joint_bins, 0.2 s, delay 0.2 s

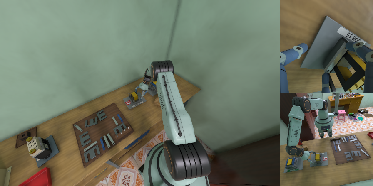R joints 28 60 69 25 58 -130, 553 -212 48, 3 36 -93, 7 93 36, 92, tips 0 -52 147, 48 25 147, -49 25 147. Torso joints 316. Base. Camera 34 164 768, 55 -39 -73, -58 -82 0

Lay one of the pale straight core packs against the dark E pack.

126 124 132 118 120 135 154 128 132 128 124 125 128 132 125 128 128 128 128 128
